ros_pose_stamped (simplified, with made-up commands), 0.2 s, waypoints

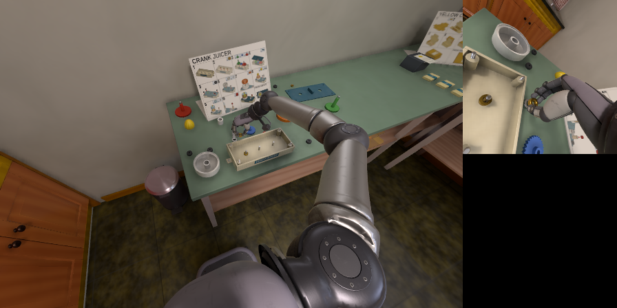R 567 -252 77, 0 1 -100, 48 88 1, 11, tips 13 25 104, 21 49 106, 5 50 105, -8 36 48. Base. Head -22 55. Camera 118 -29 633, 53 -21 -82, -37 -93 0
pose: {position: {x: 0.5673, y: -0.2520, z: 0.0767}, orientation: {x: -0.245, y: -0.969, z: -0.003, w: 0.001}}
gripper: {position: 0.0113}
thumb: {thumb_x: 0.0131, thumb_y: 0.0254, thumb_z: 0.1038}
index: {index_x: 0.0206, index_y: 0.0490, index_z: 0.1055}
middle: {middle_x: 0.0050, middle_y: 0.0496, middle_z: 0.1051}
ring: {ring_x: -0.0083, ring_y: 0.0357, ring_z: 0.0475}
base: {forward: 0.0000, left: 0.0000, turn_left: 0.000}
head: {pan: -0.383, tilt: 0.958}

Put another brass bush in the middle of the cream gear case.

pose: {position: {x: 0.5470, y: -0.2705, z: 0.0757}, orientation: {x: -0.142, y: -0.990, z: 0.001, w: 0.002}}
gripper: {position: 0.0000}
thumb: {thumb_x: 0.0144, thumb_y: 0.0386, thumb_z: 0.0996}
index: {index_x: 0.0190, index_y: 0.0421, index_z: 0.1032}
middle: {middle_x: 0.0045, middle_y: 0.0431, middle_z: 0.1024}
ring: {ring_x: -0.0082, ring_y: 0.0349, ring_z: 0.0481}
head: {pan: -0.381, tilt: 0.957}
